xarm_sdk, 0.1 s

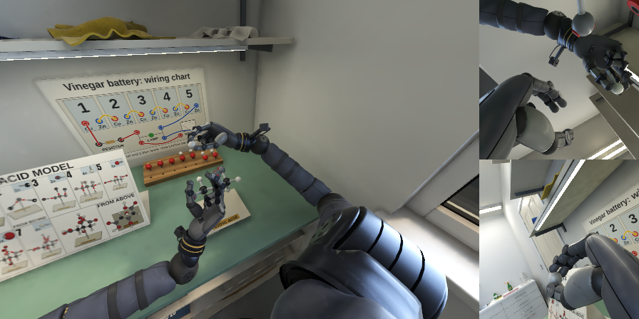R 496 -225 332, -2 100 -7, 84 5 54, 14, tips 16 32 124, 24 60 125, 6 62 125, -10 42 58, -21 41 53. L 386 -171 294, 35 -7 93, 15 99 2, 33, tips 15 -23 124, 24 -71 125, 6 -71 126, -9 -40 66, -21 -39 60. Base. Head -42 38. Camera 114 -58 584, 58 -52 -62, -67 -74 0
right.set_servo_cartesian([496.2, -224.7, 331.6, 97.5, -57.2, 174.8])
right.set_gripper_position(124)
right.move_thumb(15.6, 31.5, 124.0)
right.move_index(24.0, 59.5, 125.3)
right.move_middle(6.0, 61.6, 125.0)
right.move_ring(-9.9, 42.1, 58.1)
right.move_little(-21.5, 40.9, 52.8)
left.set_servo_cartesian([386.4, -170.9, 293.7, 1.1, 20.9, -8.0])
left.set_gripper_position(291)
left.move_thumb(15.0, -22.8, 124.4)
left.move_index(23.9, -70.6, 125.3)
left.move_middle(6.5, -70.8, 125.6)
left.move_ring(-9.5, -40.2, 66.3)
left.move_little(-21.0, -38.8, 59.8)
base.move(0.0, 0.0, 0.0)
head.move(-41.9, 38.3)

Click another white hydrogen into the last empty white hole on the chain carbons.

right.set_servo_cartesian([469.1, -205.7, 354.1, 89.0, -55.4, 183.4])
right.set_gripper_position(4)
right.move_thumb(15.5, 38.9, 122.1)
right.move_index(22.8, 57.3, 125.1)
right.move_middle(5.9, 56.8, 123.1)
right.move_ring(-9.9, 42.6, 56.9)
right.move_little(-20.8, 41.0, 52.2)
left.set_servo_cartesian([385.5, -171.8, 304.4, -8.3, 29.4, -20.9])
left.set_gripper_position(289)
left.move_thumb(15.1, -22.9, 124.4)
left.move_middle(6.5, -70.8, 125.7)
left.move_ring(-9.5, -40.1, 66.2)
left.move_little(-20.7, -38.8, 59.8)
head.move(-41.8, 38.3)
